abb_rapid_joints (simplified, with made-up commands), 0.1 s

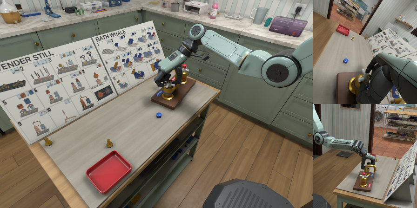R joints 9 25 72 37 -84 -71, 667 38 94, 2 3 -100, 47 88 4, 22, tips 22 27 129, 23 85 130, 8 52 89, -13 49 79. Torso joints 691. Base. Camera 264 590 561, 49 -58 -65, -74 -67 4
MoveAbsJ [9.1,24.9,72.4,36.9,-83.8,-70.8], v10, fine, tool0;
g_MoveTo 22.3;
Set_thumb [22.2,27.3,128.8];
Set_index [22.7,85.2,130.0];
Set_middle [7.9,52.3,89.2];
Set_ring [-13.5,48.5,79.4];
Set_torso [691.3];
Set_base [0.0,0.0,0.0];

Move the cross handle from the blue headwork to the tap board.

MoveAbsJ [9.1,24.8,72.6,36.8,-84.0,-70.6], v10, fine, tool0;
g_MoveTo 19.5;
Set_thumb [22.2,30.3,128.8];
Set_index [22.7,82.7,130.5];
Set_middle [7.9,52.3,89.5];
Set_ring [-13.5,48.6,79.2];
